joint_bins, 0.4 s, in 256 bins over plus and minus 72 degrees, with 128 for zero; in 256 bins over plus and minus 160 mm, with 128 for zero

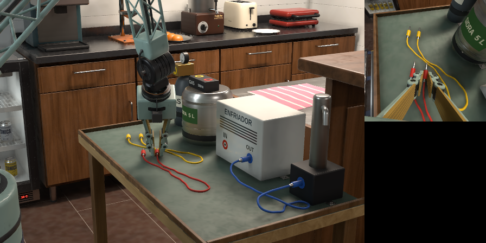R joints -33 52 111 107 14 -139, 686 522 29, 16 38 -91, 92 -39 0, 14. Torso joints 160. Camera -10 -1033 651, 43 85 -30, 89 -46 -1

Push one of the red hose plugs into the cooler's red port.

129 124 130 128 128 132 0 128
